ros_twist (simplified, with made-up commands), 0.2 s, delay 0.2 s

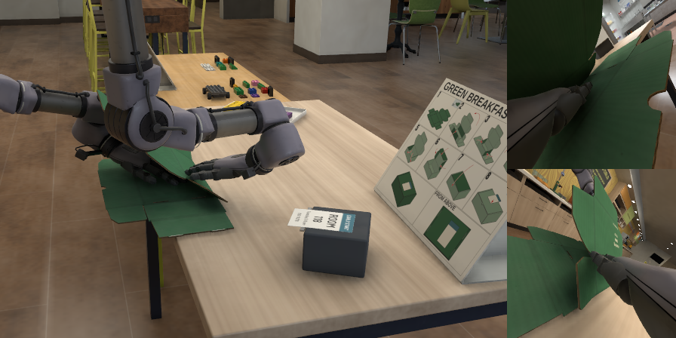R 330 -96 806, -5 27 -96, -16 95 28, 30, tips 56 104 74, 30 144 96, 5 153 102, -20 144 97, -44 122 86. L 277 129 758, 16 -26 -95, -47 83 -31, 29, tips 56 -104 74, 30 -143 97, 5 -154 102, -20 -144 98, -44 -122 85. Base. Camera -426 -1068 1345, 62 70 -35, 76 -66 1

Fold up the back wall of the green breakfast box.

right_twist: {linear: {x: 0.106, y: -0.038, z: 0.045}, angular: {x: 0.32, y: 0.04, z: 0.05}}
right_gripper: {position: 0.021}
right_thumb: {thumb_x: 0.000, thumb_y: 0.000, thumb_z: 0.000}
right_index: {index_x: 0.000, index_y: 0.000, index_z: 0.000}
right_middle: {middle_x: 0.000, middle_y: 0.000, middle_z: 0.000}
right_ring: {ring_x: 0.000, ring_y: 0.000, ring_z: 0.000}
right_little: {little_x: 0.000, little_y: 0.000, little_z: 0.000}
left_twist: {linear: {x: 0.000, y: 0.000, z: 0.000}, angular: {x: 0.00, y: 0.00, z: 0.00}}
left_gripper: {position: 0.014}
left_thumb: {thumb_x: 0.000, thumb_y: 0.000, thumb_z: 0.000}
left_index: {index_x: 0.000, index_y: 0.000, index_z: 0.000}
left_middle: {middle_x: 0.000, middle_y: 0.001, middle_z: 0.005}
left_ring: {ring_x: 0.000, ring_y: 0.000, ring_z: 0.000}
left_little: {little_x: 0.000, little_y: 0.000, little_z: 0.000}
cmd_vel: {linear: {x: 0.000, y: 0.000}, angular: {z: 0.00}}
